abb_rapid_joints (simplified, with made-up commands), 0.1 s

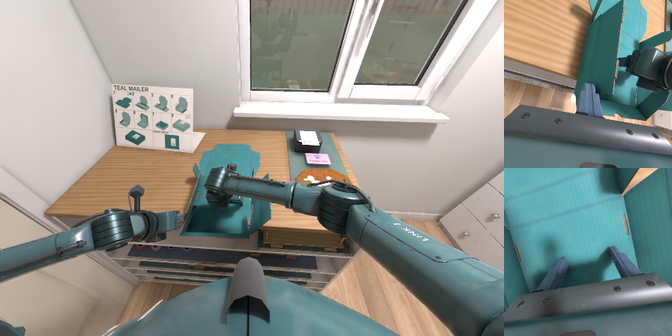R joints 61 -5 -87 62 42 -76 77, 518 77 867, 36 -3 -93, -8 -100 0, 79. L joints 33 68 -66 128 25 -50 76, 416 217 930, 60 -24 -77, -4 -96 27, 0. Torso joints 489. Base. Camera 110 -2 1422, 73 -1 -68, -1 -100 0
T_ROB_R: MoveAbsJ [61.2,-4.8,-87.3,61.8,41.6,-75.7,76.5], v10, fine, tool0;
T_ROB_R: g_MoveTo 79.1;
T_ROB_L: MoveAbsJ [32.9,68.1,-66.0,128.2,25.4,-49.5,75.7], v10, fine, tool0;
T_ROB_L: g_MoveTo 0.0;
Set_torso [489.0];
Set_base [0.0,0.0,0.0];

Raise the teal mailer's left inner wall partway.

T_ROB_R: MoveAbsJ [60.6,-5.6,-87.9,59.9,41.8,-75.3,75.8], v80, fine, tool0;
T_ROB_R: g_MoveTo 79.9;
T_ROB_L: MoveAbsJ [34.1,65.8,-66.9,131.4,25.2,-54.3,77.3], v200, fine, tool0;
T_ROB_L: g_MoveTo 0.6;
Set_base [-0.1,0.1,0.0];
